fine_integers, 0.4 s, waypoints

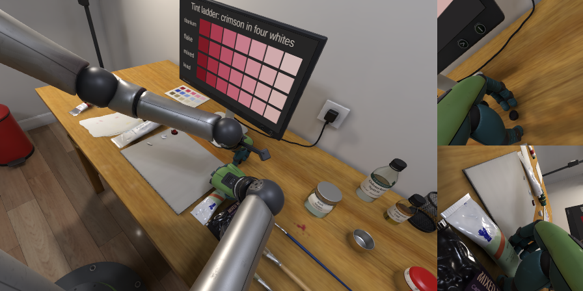R 563 12 16, 39 25 -89, -43 90 7, 40, tips 13 18 124, 21 73 125, 4 72 126, -12 72 122, -28 74 109. L 662 101 16, 4 3 -100, -87 -49 -5, 31, tips 14 -23 124, 23 -69 125, 6 -70 125, -10 -40 66, -22 -39 60. Camera 325 -261 520, 41 61 -68, 89 -44 13
56264,1248,1586,-5687,26194,2333,3988,1326,1757,12427,2092,7262,12548,405,7228,12554,-1244,7220,12179,-2803,7401,10916,66244,10055,1600,-26684,15646,-315,3134,1442,-2312,12427,2332,-6898,12513,636,-6995,12484,-971,-4022,6612,-2158,-3913,5984

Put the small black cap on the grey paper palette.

56198,1241,1361,-5675,26257,2400,3473,1478,2467,12435,2093,7527,12544,406,7311,12550,-1243,6327,12180,-2732,6609,10919,66274,10164,1334,-26666,15587,-324,2073,1539,-2794,12411,2332,-6276,12516,635,-6372,12486,-974,-4024,6619,-2057,-3927,5915
